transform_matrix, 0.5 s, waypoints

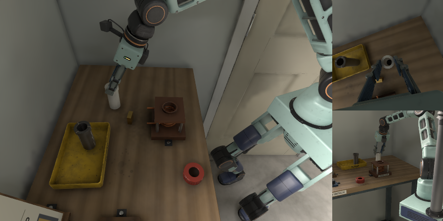R 647 -294 109, 39 -19 -90, -43 -90 0, 43. Camera 702 217 561, -29 -58 -76, -92 38 6
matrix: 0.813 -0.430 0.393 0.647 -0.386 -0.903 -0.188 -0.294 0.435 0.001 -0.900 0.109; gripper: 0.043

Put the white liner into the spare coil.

matrix: 0.816 -0.422 0.394 0.632 -0.378 -0.907 -0.187 -0.277 0.436 0.003 -0.900 0.219; gripper: 0.037
